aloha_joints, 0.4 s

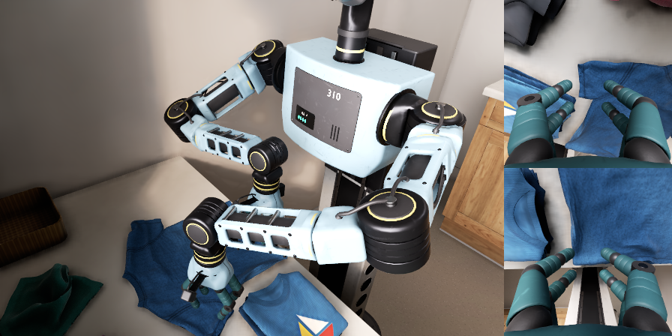R joints 59 20 -88 125 -119 98 13, 270 -2 101, 0 1 -100, -3 -100 -1, 35, tips 19 -26 131, 19 26 131, -19 26 131, -19 -26 131. L joints 86 28 -105 91 -94 74 2, 478 90 87, 0 0 -100, 47 -88 0, 43, tips 19 29 131, 19 -29 131, -19 -29 131, -19 29 131. Torso joints 715. Base. Camera 728 520 759, -51 -65 -56, -79 61 3
[1.496, 0.480, -1.824, 1.582, -1.643, 1.287, 0.040, 0.38, 0.019, 0.029, 0.131, 0.019, -0.029, 0.131, -0.019, -0.029, 0.131, -0.019, 0.029, 0.131, 1.038, 0.358, -1.531, 2.174, -2.078, 1.716, 0.223, 0.32, 0.019, -0.026, 0.131, 0.019, 0.026, 0.131, -0.019, 0.026, 0.131, -0.019, -0.026, 0.131, 0.715, 0.000, 0.000, 0.000]

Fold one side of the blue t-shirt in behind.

[1.496, 0.480, -1.824, 1.581, -1.643, 1.287, 0.039, 0.38, 0.019, 0.030, 0.131, 0.019, -0.029, 0.131, -0.019, -0.029, 0.131, -0.019, 0.029, 0.131, 1.030, 0.299, -1.551, 2.156, -2.089, 1.725, 0.247, 0.32, 0.019, -0.026, 0.132, 0.019, 0.026, 0.131, -0.019, 0.026, 0.131, -0.019, -0.026, 0.131, 0.715, 0.000, 0.000, 0.000]
